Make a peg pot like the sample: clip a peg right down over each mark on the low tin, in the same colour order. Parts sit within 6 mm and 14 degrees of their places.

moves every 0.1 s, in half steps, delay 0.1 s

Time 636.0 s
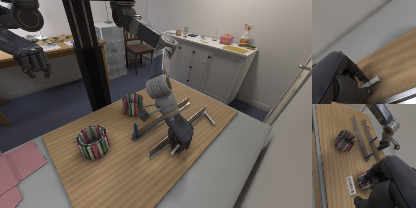C538 R407556356500600500600500507014t515526624i515568625m507544574r490541566l479539559e309522372 L523612330497600502422497563000t515463625i516442626m506457574r490460566l479461559e512551424

L499502503t501489496m500500497r500500497l501500497
L499498503i501511496m500500497r500500497l501499497
L499490503i501511497m500500497r500500497
L501484502m500500497r500500497l500500498
L503476501m500500497r500500497l500500498
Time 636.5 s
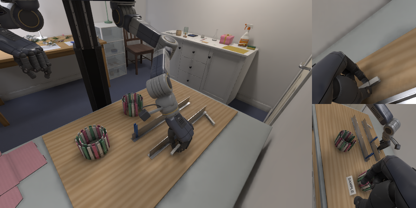C538 R407556356500600500600500507014t515526624i515568625m507544574r490541566l479539559e309522372 L522611329497600503422496563000t515462624i516442626m506456569r490460561l479460555e512550424

L503466501
L503456501m500500497r500499497l500499498
L501450502e507472495
L499440503m500500497l500499498
L498434505
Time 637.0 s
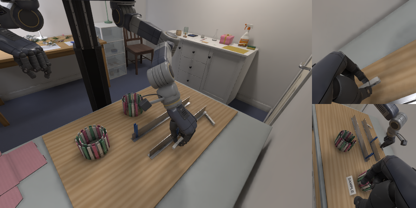C538 R407556356500600500600500507014t515526624i515568625m507544574r490541566l479539559e309522373 L523600329497600503422496562000t515462624i516442626m506456566r490459557l478459552e514546424

L495440519500506500500m500499498r500499499l500499499
L490452539499510498500
L483476563499516498500e538502558
L479496583497524499500r499498499e542512580
L474506598497528499500e541520596
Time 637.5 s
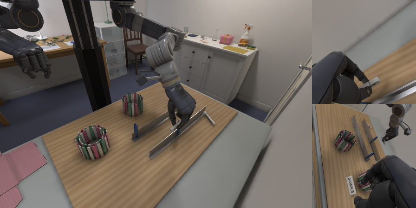C538 R407556356500600500600499507014t515526624i515568625m507544574r490541566l479539559e309522373 L520589339498600502429498570000t515462624i516442626m506455563r490458556l478458551e521542432

L470508604497530497500e533524603
L469508607497530497500e524524607
L469506607497532499500e515520611
L469506607497532499500e505518615
L469508607497530499500e495514617
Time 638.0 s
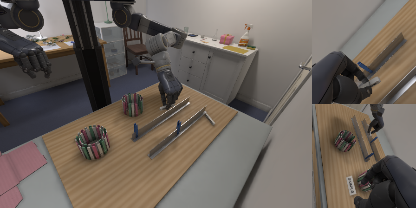C538 R407556356500600500600500507014t515526624i515568625m507544574r490541566l479539559e309522372 L512591370502600498454503589000t515462624i516442626m506455563r490457556l478458551e529549468

L470508599497528499500e487508614
L475510589497526499500
L481536569498518501500
L485562552501510502500
L487572542500508500500
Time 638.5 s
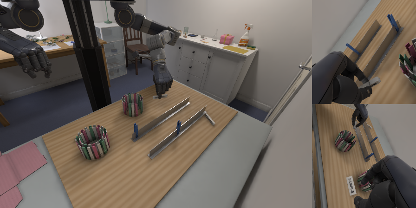C538 R407556356500600500600500507014t515526624i515568625m507544574r490541566l479539559e309522372 L506597391502600495471505596000t515462624i516442626m506455563r490457556l478458551e525552491

L490570537500506500500e468524546
L493554525e479516528
L498536510
L499522503500500500500
L501510502t501492498i501509497
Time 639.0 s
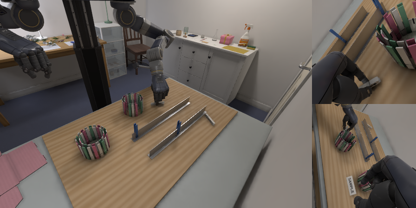C538 R407556356500600500600500507014t515526624i515568625m507544574r490541566l479539559e309522372 L504612397501600495475505597000t515462624i516442626m506455563r490457556l478458551e517559501

L499502503t500497499i500503499
Lt500501500i500499500
Lt500502500i500498500
Lt500504500i500498499
Lt500506500i499497499
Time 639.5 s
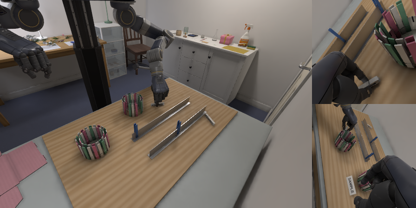C538 R407556356500600500600500507014t515526624i515568625m507544574r490541566l479539559e309522372 L504612397501600495475505597000t515462624i516440626m506455563r490457556l478458551e517559501

Lt500510500i499494499m500500502r500502504l500502504
Lt500511501i499496500m500501507l500501503
Lt500510501i500499500m500500505r500502507l501502505
Lt500508501m500500503r500500504l501500503
Lm500500502r500500504l500500503
